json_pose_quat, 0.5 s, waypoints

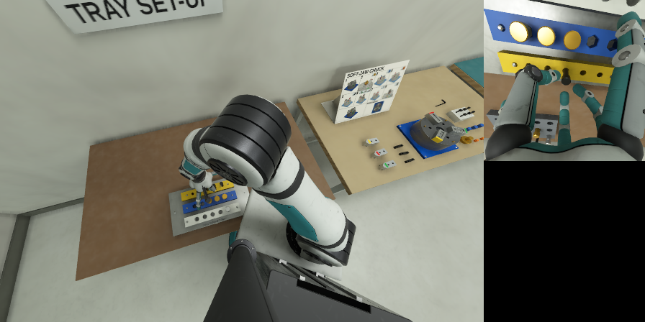R 150 445 85, 0 0 -100, 21 98 0, 31, tips 0 -24 146, 103 -34 137, 14 19 146, -14 19 147, -105 -34 136. Base. Head 18 66. Camera -3 209 875, 39 12 -91, 30 -95 0
{"arm": {"position": [0.150, 0.445, 0.085], "rotation": [0.001, 0.107, 0.994, -0.001], "gripper": 0.031, "thumb": [0.000, -0.024, 0.146], "index": [0.103, -0.034, 0.137], "middle": [0.014, 0.019, 0.146], "ring": [-0.014, 0.019, 0.147], "little": [-0.105, -0.034, 0.136]}, "base": [0.000, 0.000, 0.000], "head": [0.307, 1.147]}

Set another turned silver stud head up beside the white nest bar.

{"arm": {"position": [0.345, 0.437, 0.100], "rotation": [-0.002, 0.275, 0.961, 0.000], "gripper": 0.035, "thumb": [0.000, -0.026, 0.147], "index": [0.113, -0.037, 0.129], "middle": [0.015, 0.020, 0.147], "ring": [-0.014, 0.021, 0.147], "little": [-0.112, -0.036, 0.130]}}
